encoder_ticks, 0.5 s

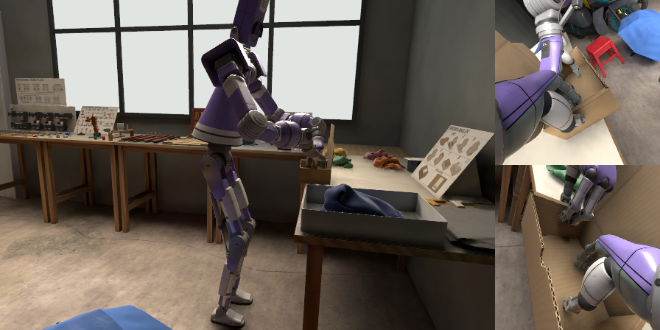R joints 41 35 -63 99 34 -46 7, 407 -46 817, 6 -3 -100, 63 77 1, 60, tips 15 9 124, 24 84 125, 6 85 126, -10 40 66. L joints 38 35 -43 91 78 -65 -61, 396 85 854, 1 -8 -100, -5 100 -8, 10, tips 16 -42 123, 24 -66 126, 7 -66 124, -10 -41 57. Torso joints 522. Base. Camera 415 -1579 1165, -21 96 -20, 98 22 2
2509,2448,1328,3177,2430,1521,2124,60,15,9,124,24,84,125,6,85,126,-10,40,66,2480,2445,1555,3083,2934,1307,1358,10,16,-42,123,24,-66,126,7,-66,124,-10,-41,57,522,0,0,2048

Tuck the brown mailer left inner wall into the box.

2502,2445,1324,3161,2422,1532,2120,45,16,15,125,24,81,125,6,84,126,-10,40,66,2442,2446,1608,3042,3050,1326,1238,0,20,-76,101,20,-40,115,6,-51,117,-10,-42,56,521,0,0,2048
